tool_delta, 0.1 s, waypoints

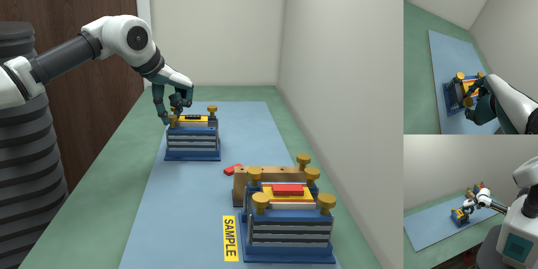R -74 276 716, 0 100 0, 73 -1 68, 15, tips 8 26 124, 22 67 125, 7 45 70, -10 42 62, -21 40 56. Base. Camera 398, -1 41 91, 100 1 0

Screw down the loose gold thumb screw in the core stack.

R500500500501500500489t492509500i509492499m500500499r500500500l500500499 B500499500
